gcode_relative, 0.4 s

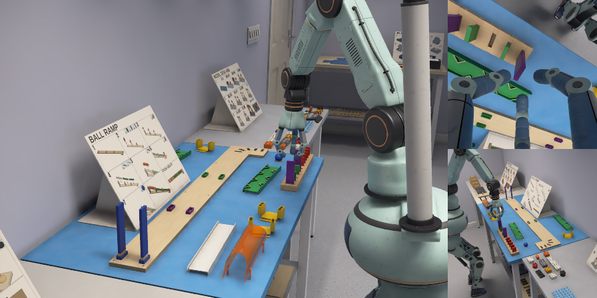R 288 -322 134, 0 0 -100, 1 100 0, 35, tips 0 -26 147, 22 13 147, -22 13 146. Base. Camera -7 1372 679, 28 -91 -30, -95 -30 2

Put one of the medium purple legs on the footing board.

G91 G1 X-0.5 Y-1.8 Z0.1 A0.1 B0.3 C0.2 S35.1
